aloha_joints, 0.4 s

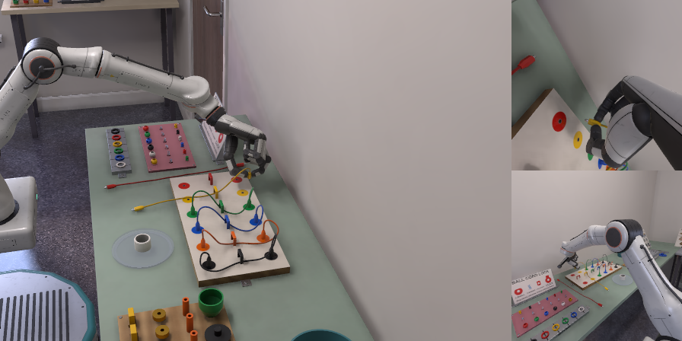R joints 3 32 81 -65 41 15, 808 -168 62, 0 -58 -82, 100 -6 4, 0, tips 24 51 154, 26 79 156, 9 64 88, -15 61 79, -32 60 72. Torso joints 333. Base. Camera 388 -1562 1002, 25 81 -53, 96 -27 4
[0.048, 0.552, 1.410, -1.127, 0.717, 0.268, 0.00, 0.024, 0.051, 0.154, 0.026, 0.079, 0.156, 0.009, 0.064, 0.088, -0.015, 0.061, 0.079, -0.032, 0.060, 0.072, 0.333, 0.000, 0.000, 0.000]

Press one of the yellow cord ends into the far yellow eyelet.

[0.027, 0.497, 1.583, -1.519, 0.672, 0.504, 0.00, 0.025, 0.058, 0.151, 0.027, 0.073, 0.153, 0.009, 0.064, 0.089, -0.015, 0.062, 0.079, -0.031, 0.060, 0.072, 0.333, 0.000, 0.000, 0.000]
